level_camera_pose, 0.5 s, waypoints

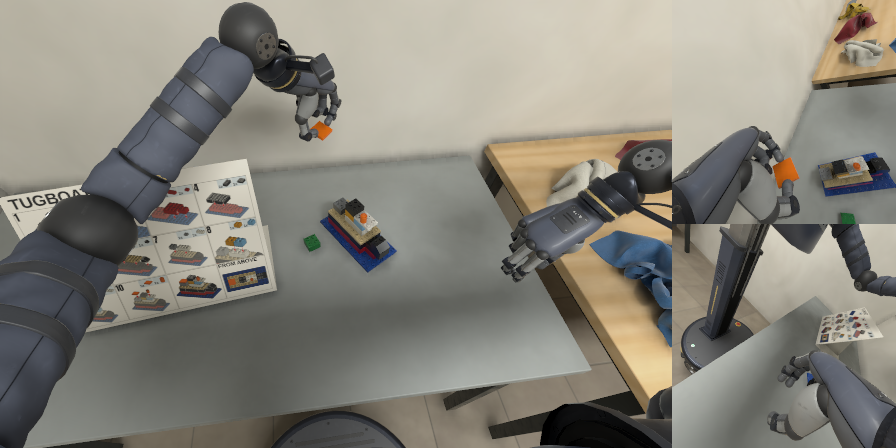R 343 494 279, 0 100 0, -95 0 -32, 43, tips 15 18 125, 24 75 125, 6 76 126, -10 40 66, -21 39 59. L -28 369 502, 5 100 -4, -58 -1 -82, 16, tips 17 -25 108, 17 -66 108, 6 -45 63, -10 -43 56, -22 -41 51. Base. Camera 666, 0 79 61, 100 0 0
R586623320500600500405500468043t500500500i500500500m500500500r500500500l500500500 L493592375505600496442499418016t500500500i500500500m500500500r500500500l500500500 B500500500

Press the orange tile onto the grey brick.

Rt500499499i500501500r500499500 L503620380505600496429501430001t501484493i502516492l501501501
